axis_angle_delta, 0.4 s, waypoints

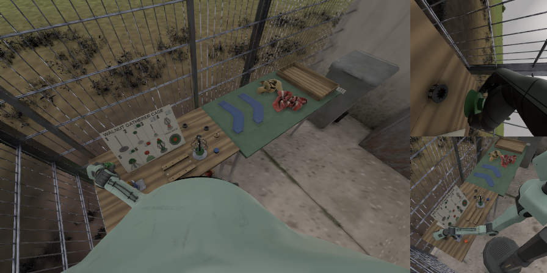R 509 547 78, 71 2 -71, -3 100 0, 32, tips 20 22 148, 20 92 150, 8 53 83, -14 49 75. Base. Camera 100 -7 929, 55 -6 -83, -10 -99 0

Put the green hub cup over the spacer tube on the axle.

position: -2.6 -5.2 6.7; rotation: 0.04 -0.06 -1.00 3.8; gripper: 1.7; thumb: 0.2 2.8 -0.6; index: 0.4 -2.8 -0.6; middle: 0.0 0.0 -0.5; ring: 0.0 0.1 -0.5
base: 0.0 0.0 0.0
